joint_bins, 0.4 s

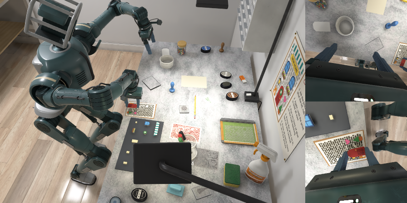R joints 112 17 -116 112 104 -66 -6, 369 -32 34, -1 -1 -100, -100 -4 1, 51. L joints 110 72 -88 119 -86 95 47, 415 312 183, 27 0 -96, 0 -100 0, 110. Torso joints 264. Base. Camera 663 -948 1086, -13 67 -73, 98 18 -2

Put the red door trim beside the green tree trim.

121 126 123 127 120 133 131 153 128 128 128 128 128 128 128 255 128 128 128 128
